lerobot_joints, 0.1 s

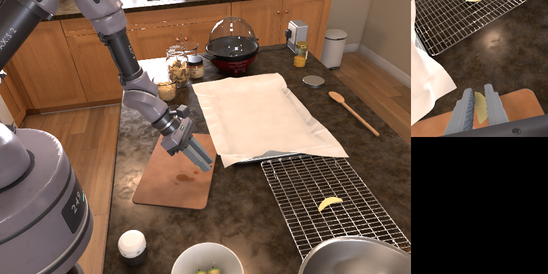R joints -20 44 126 -134 36 -23, 511 61 82, 56 -24 -79, -40 -92 0, 19. Torso joints 286. Camera 439 -565 676, 9 78 -62, 99 -16 -5
{"j1.pos": -20.5, "j2.pos": 44.4, "j3.pos": 125.7, "j4.pos": -134.4, "j5.pos": 36.2, "j6.pos": -22.6, "grip.pos": 17, "t1.pos": 286.3}

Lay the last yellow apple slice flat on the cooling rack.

{"j1.pos": -16.0, "j2.pos": 43.0, "j3.pos": 121.3, "j4.pos": -129.2, "j5.pos": 32.4, "j6.pos": -30.3, "grip.pos": 16, "t1.pos": 286.3}
